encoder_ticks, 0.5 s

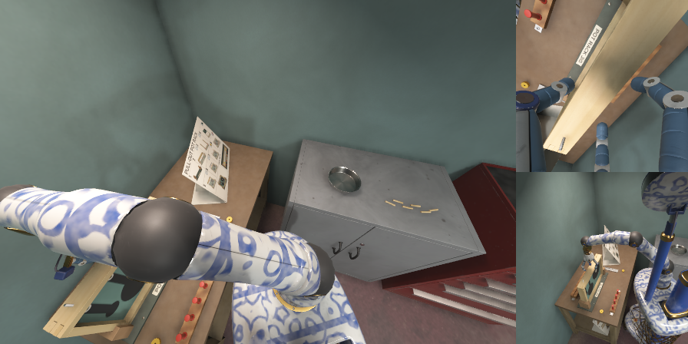R joints -81 38 -19 71 12 71 -1, 255 524 306, 2 3 -100, 46 89 3, 83, tips 0 -48 147, 44 25 147, -43 25 146. Torso joints 575. Base. Camera 14 135 834, 61 -14 -78, -22 -97 0
1125,2483,1828,2855,2188,2857,2040,83,0,-48,147,44,25,147,-43,25,146,575,0,0,2048

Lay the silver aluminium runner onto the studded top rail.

1226,2289,1866,3125,2145,2752,1704,64,0,-41,146,36,21,146,-35,21,146,575,0,0,2048
